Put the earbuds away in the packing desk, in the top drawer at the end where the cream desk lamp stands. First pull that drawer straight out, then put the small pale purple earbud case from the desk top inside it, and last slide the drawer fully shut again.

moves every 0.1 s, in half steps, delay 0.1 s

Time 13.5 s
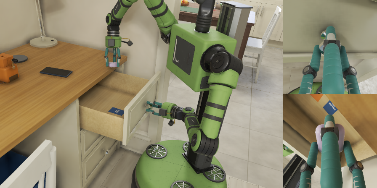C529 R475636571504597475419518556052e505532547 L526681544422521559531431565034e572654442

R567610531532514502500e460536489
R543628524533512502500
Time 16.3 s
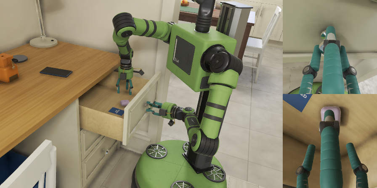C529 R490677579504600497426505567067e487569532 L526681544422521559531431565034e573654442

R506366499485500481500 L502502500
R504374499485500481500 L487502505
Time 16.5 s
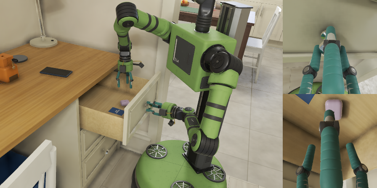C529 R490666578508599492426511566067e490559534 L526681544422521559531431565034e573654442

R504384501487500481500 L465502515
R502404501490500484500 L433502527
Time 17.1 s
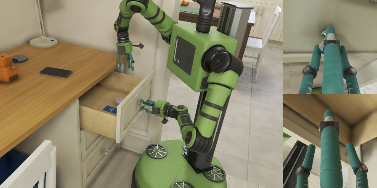C529 R492642578520596483428527564067e499544536 L512681549422521559531431565034e562654448

R497500503 L352504559e413486573
L352504559e418482578
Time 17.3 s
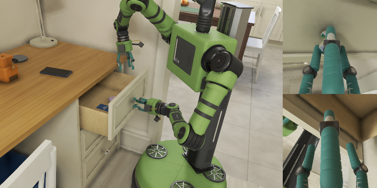C529 R492641578521596483428527564067e499544536 L504681552422521559531431565034e558654451

L354504559e423480581
L363504555e432478581
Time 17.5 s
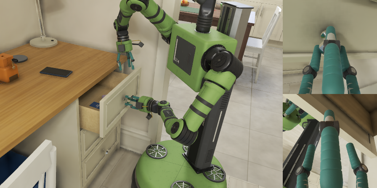C529 R492641578521596483428527564067e499544537 L494681556422521559531431565034e552652456

L378504549e443478576
L399504540e455480567
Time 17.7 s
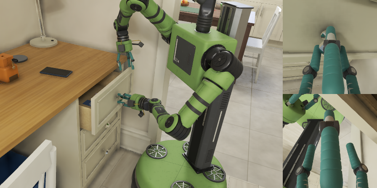C529 R492642578521596483428527564067e499544537 L481681561422520559531431565034e544650465

L418504533e465484558
L436504524e475488548
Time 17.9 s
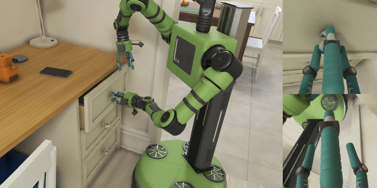C529 R492641578521596483428527564067e499544537 L475681564422520560531431565034e543649467

L451504518e482490537
L462504514e487492530
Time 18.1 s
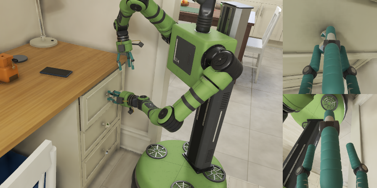C529 R492642578521596483428527564067e499544537 L469681566422520560531431565034e540648472

L470504512e489494523
L473504509e491494521
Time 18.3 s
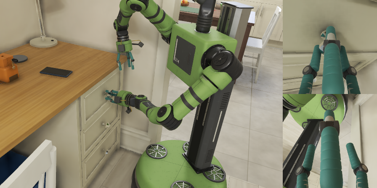C529 R492641578521596483428527564067e499544537 L467681567422520560531431565034e540647473

L475504508e492496518
Le494496516
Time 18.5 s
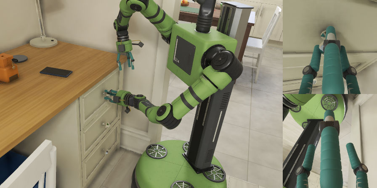C529 R492642578521596483428527564067e499544537 L466681567422520560531431565034e539647473

hold
hold
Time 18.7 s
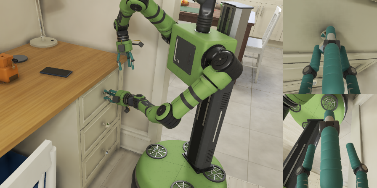C529 R492641578521596483428527564067e499544537 L466681567422520560531431565034e539647474

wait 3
R495504503
R493506504
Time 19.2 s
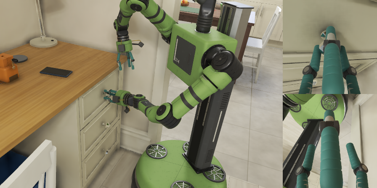C529 R492641578521596483428527564067e499544537 L466681567422521560531431565034e539647474

hold
R494504501
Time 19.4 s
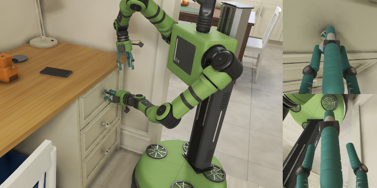C529 R491642578521596483428527564067e499544537 L466681567422521560531431565034e539647474

hold
hold
L488504503500498500515
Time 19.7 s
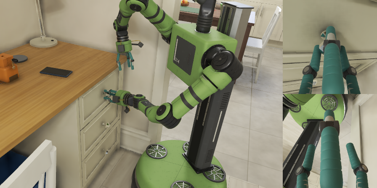C529 R491642578521596483428527564067e499544537 L466681567422521560531431565034e539647474

L492506502500500498521
L498504500
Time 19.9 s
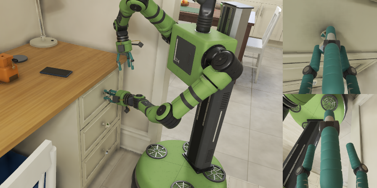C529 R491642578521596482428527564067e499544537 L465681568422521559531431565045e539647475

hold
L504498499
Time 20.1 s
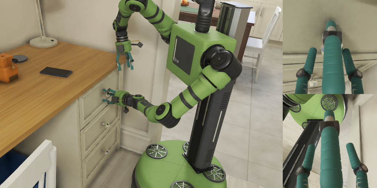C529 R491642578521596482428527564067e499544537 L465681568422521559531430565055e539647474

L501500498
L510498491
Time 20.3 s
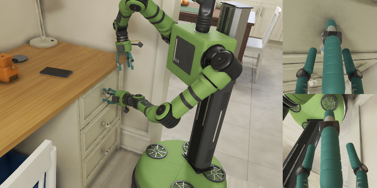C529 R491642578521596482428527564067e499544537 L465681568423521560531430565055e539647474

L524494482500500500522
L544490469e512504450
